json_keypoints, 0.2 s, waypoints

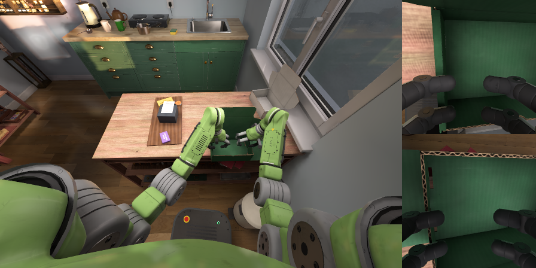R 523 -201 853, 5 30 -95, -17 94 29, 47, tips 18 -31 131, 18 32 130, -18 32 131, -18 -32 131. L 488 -51 870, 8 -17 -98, 10 -98 18, 26, tips 19 21 131, 18 -21 131, -18 -21 131, -18 21 130. Base. Camera 101 7 1524, 57 5 -82, 9 -100 0
{"right": {"points": [517.9, -237.8, 967.2, 529.3, -232.9, 843.1, 517.5, -169.7, 862.8], "thumb": [18.4, -31.3, 130.6], "index": [18.4, 31.9, 130.2], "middle": [-18.4, 31.5, 130.8], "ring": [-18.4, -31.5, 131.0]}, "left": {"points": [479.0, -30.7, 988.1, 490.4, -73.6, 874.3, 485.6, -28.2, 866.1], "thumb": [18.6, 21.2, 130.6], "index": [18.4, -21.1, 130.6], "middle": [-18.4, -21.4, 130.6], "ring": [-18.4, 21.3, 130.5]}, "base": [0.0, 0.0, 0.000]}

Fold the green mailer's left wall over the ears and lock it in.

{"right": {"points": [517.3, -240.1, 953.6, 525.9, -232.6, 829.2, 514.2, -167.8, 851.7], "thumb": [18.6, -33.7, 132.7], "index": [18.4, 32.2, 130.3], "middle": [-18.4, 32.2, 130.7], "ring": [-18.4, -41.5, 135.0]}, "left": {"points": [480.3, -31.3, 987.4, 491.5, -74.1, 873.5, 486.8, -28.7, 865.4], "thumb": [18.5, 21.9, 129.9], "index": [18.4, -21.4, 130.4], "middle": [-18.4, -22.0, 130.0], "ring": [-18.4, 20.9, 130.4]}}
